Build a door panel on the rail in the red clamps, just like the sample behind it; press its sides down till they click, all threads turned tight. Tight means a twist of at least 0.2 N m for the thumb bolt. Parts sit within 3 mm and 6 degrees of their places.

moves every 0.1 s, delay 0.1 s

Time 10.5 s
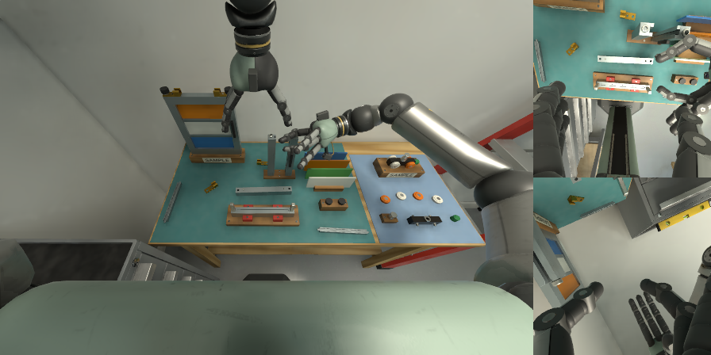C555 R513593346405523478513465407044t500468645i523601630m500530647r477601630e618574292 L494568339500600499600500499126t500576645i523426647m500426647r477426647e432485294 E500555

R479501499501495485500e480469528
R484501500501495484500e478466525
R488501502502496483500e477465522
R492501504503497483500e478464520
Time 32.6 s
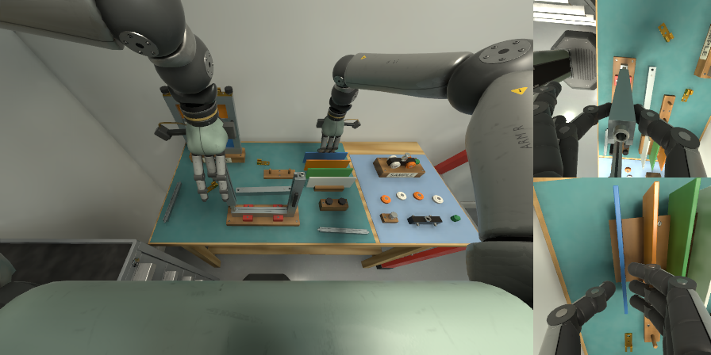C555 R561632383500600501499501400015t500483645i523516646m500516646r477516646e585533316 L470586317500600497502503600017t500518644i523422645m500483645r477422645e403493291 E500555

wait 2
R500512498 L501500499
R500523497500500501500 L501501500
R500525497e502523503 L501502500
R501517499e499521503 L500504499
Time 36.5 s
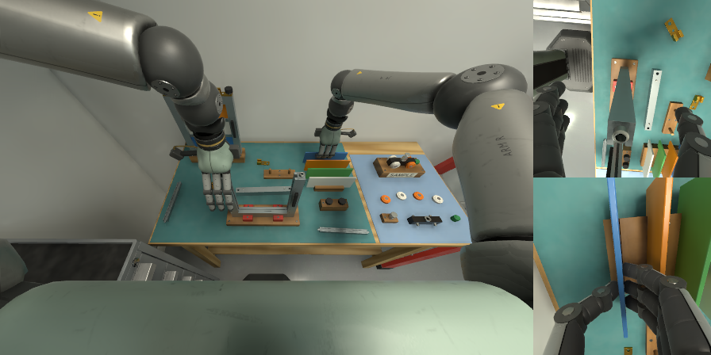C555 R561642382500600501499501400000t500490644i523508646m500508646r477508646e585541317 L471601317500600497502503600126t500576645i523426646m500426647r477426646e404499298 E500555

L500526499
L500525499
L500519499
L499512498
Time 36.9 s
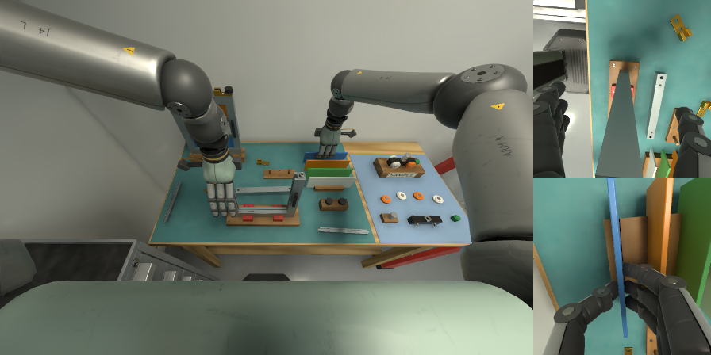C555 R561642382500600501499501400000t500490644i523508646m500508646r477508646e585541317 L471611317500600497502503600126t500576644i523426646m500426647r477426646e406505303 E500555

L499509498e504503504
L499511498
L499514499
L498517498
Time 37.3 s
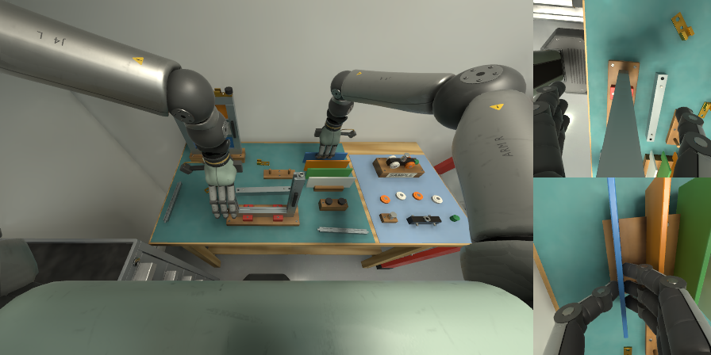C555 R561642383499600501499501400000t500490644i523508647m500508646r477508646e585541318 L471614317500600498502502600126t500576645i523426646m500426647r477426646e406506305 E500555

L498517498
hold
hold
hold
R499485500 L497506497t500498500i500502500m500502500r500502500
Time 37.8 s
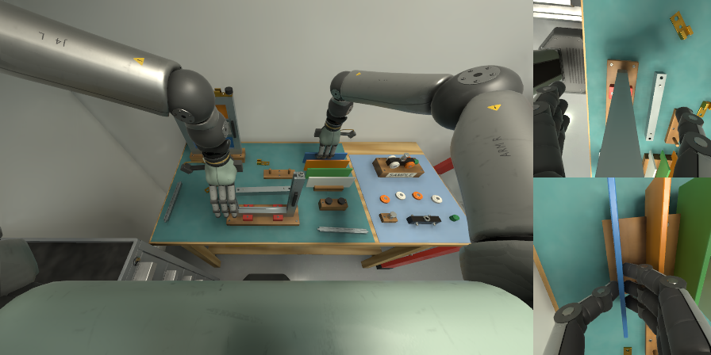C555 R561643383499600501499501400000t500490644i523508647m500508646r477508646e585541318 L471615318500600499502501600126t500576645i523426646m500426647r477426646e406507305 E500555

R498470498 L498493497t500494500i500505500m500505500r500505500
R490457490 L499476498t500491500i500508500m500508500r500508500
R480451479499500500500 L500459497t500490500i500510500m500510500r500510500
R473448471 L498452496500499500500t500489500i500510500m500510500r500510500e494476479
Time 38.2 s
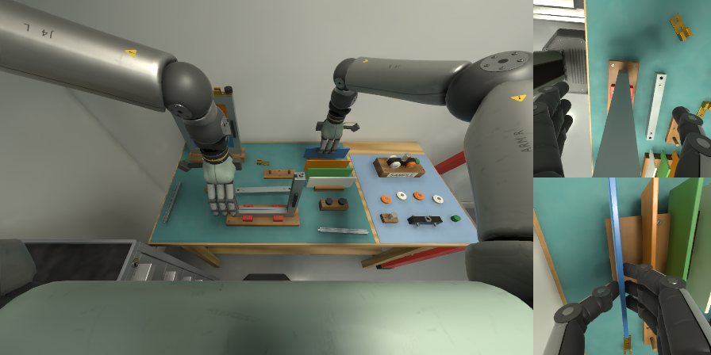C555 R559632380499600501499501400000t500490644i523508647m500508646r477508646e587534315 L471610316500600497502503600122t500571645i523431647m500431647r477431647e405504301 E500555

R469451467499500501500i500486493m500487493e499465491 L494454498500497500500t500491500i500511500m500510500r500511500e494478478
R467455466498500501500e493462490 L482465505500492500500t500493500i500511500m500511500r500511500
R466459467e489464490 L467480511500487500500t500494500i500511500m500511500r500511500
R464460467497500500500e486464489 L453495514500481500500t500494500i500511500m500511500r500511500
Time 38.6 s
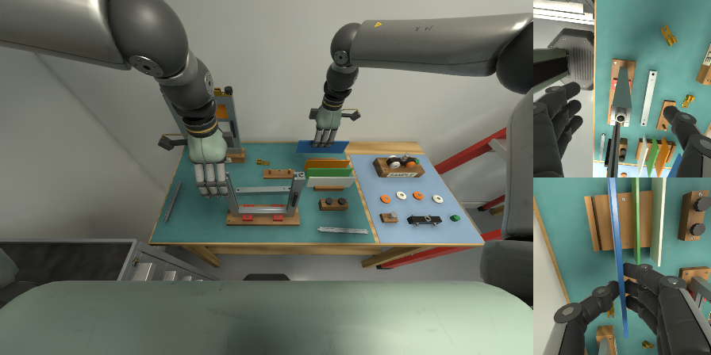C555 R546611368498600500499500400000t500490644i523508647m500508646r477508646e589519311 L467591318500600498496502600098t500560645i523445647m500444647r477445647e400496293 E500555

R463460465497500501500e486467489 L446505516500477500500t500493500i500511500m500511500r500511500
R462461463e486470488 L445514515500473501500t500492500i500512500m500512500r500512500
R462463463498500501500e484471487 L448519514501471501500t500491500i500512500m500512500r500512500
R463463463497500501500e482474488 L450524514501470501500t500490500i500512500m500512500r500512500
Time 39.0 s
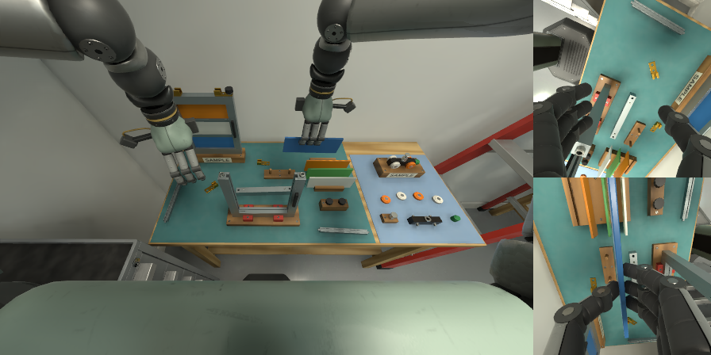C555 R531594353497600497499497400000t500490644i523508646m500508646r477508646e585504305 L446593325501600497463503593078t500553645i523458647m500457647r477458647e386502285 E500555

R463464462497500501500e480473486 L452528514501469501500t500490500i500512500m500511500r500512500
R462467462498500501500e481476486 L456533514501469501500t500490500i500512500m500512500r500512500
R461468462498499501500e481481489 L458537513501468501500t500491500i500505500m500505500r500505500
R461471461498499501500e480487493 L462540511501470501500t500490500i500505500m500506500r500505500
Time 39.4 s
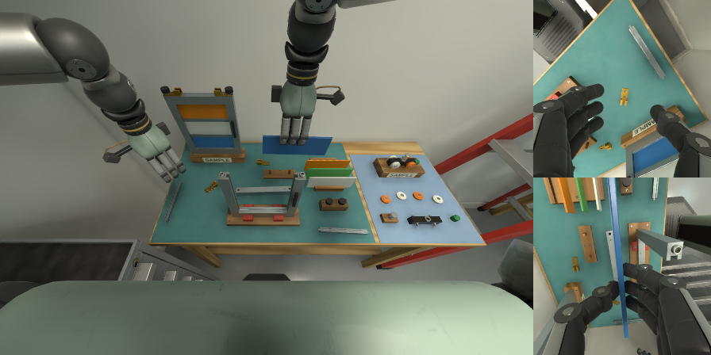C555 R516580339496600494499494400000t500490644i523508646m500508646r477508646e577492298 L427603331502600498429502571057t500544645i523470647m500469647r477470647e375513281 E500555

R461474461498500501500e480490495 L466544510501471502500t500489500
R466485465e481495498 L472548507500473502500t500488500e491534506
R473498473499500501500e485500503 L478550506500476501500t500496499i500503499m500503499r500503499e491539507
R485511485e491506508 L486549504501481501500t500489496i500507498m500507498r500507498e494537507
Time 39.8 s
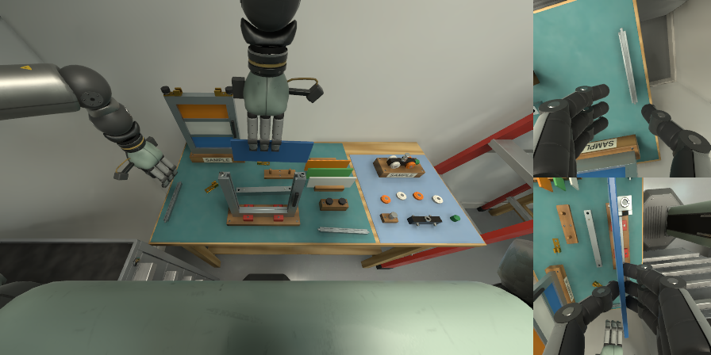C555 R496568322495600492499492400000t500490644i523508646m500508646r477508646e569487296 L410625336500600499404501528037t500531646i523476647m500476647r477476647e370525281 E500555

R496517494 L493545502501486501500t500497500i500501500m500500499r500501500e497534507
R501512498 L498534500501492500500t500495499i500501500m500501500r500501500
L500523499501496500500t500488497i500504499m500504499r500504499
L501510499t500499501i500498501m500498501r500498501
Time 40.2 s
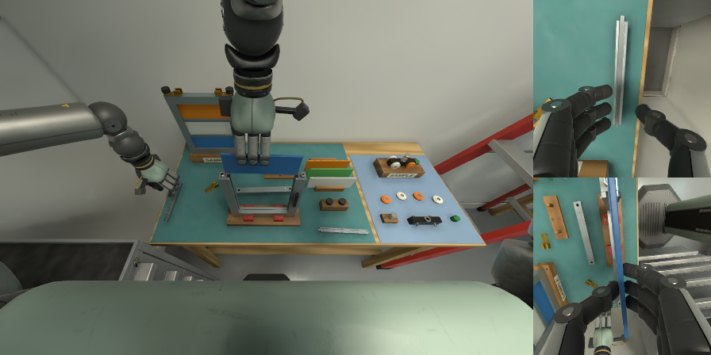C555 R492574318495599491500491400000t500490644i523508646m500508646r477508646e568490298 L405643338500600499400500507028t500525644i523480646m500480646r477480646e368539284 E500555

L501503498t500502501i500497501r500497501
hold
hold
hold
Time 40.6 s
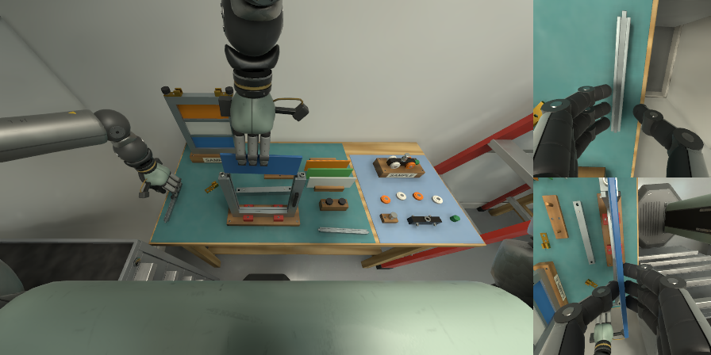C555 R492574318494599491500491400000t500490644i523508646m500508646r477508646e567490299 L405648338500600500400500505027t500523644i523478647m500478646r477478647e368541284 E500555

hold
R503500498 L502498499
L502497499
R503499499
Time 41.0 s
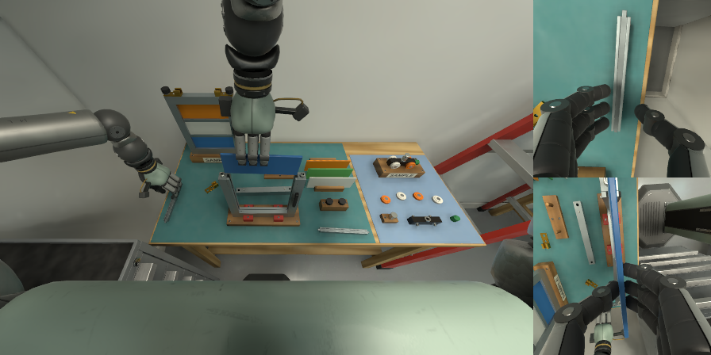C555 R492574318494599491500491400000t500490644i523508646m500508646r477508646e568490298 L405648338500600500400500505029t500524645i523478647m500478647r477478647e368541284 E500555

hold
R501499499
Rt500522488m500487494r500486494
R500500499499500500500 L502501499
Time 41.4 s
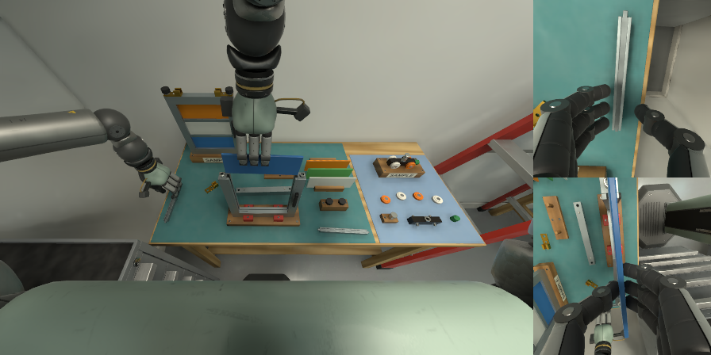C555 R492574318494599491500491400000t500490644i523508646m500508646r477508646e568490298 L405647338500600500400500505029t500524645i523478647m500478647r477478647e368541284 E500555

R499501500498500501500 L504505498499501500500
R500503501 L505511498
R501506500 L503517498e501513504
R502507499 L501518498e501517503
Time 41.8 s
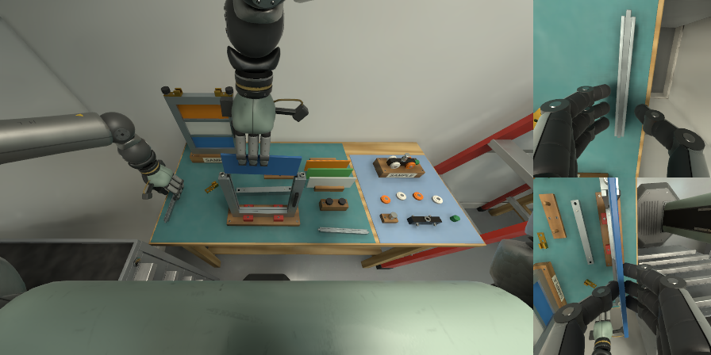C555 R492575318493599490500490401000t500490644i523508646m500508646r477508647e568491299 L407651337500600498400500506029t500524645i523478647m500478647r477478647e369542286 E500555

R503505498 L500516498e501511503
R503504498500500499500 L501510499
R502505499500500498500
R500506499500500497500
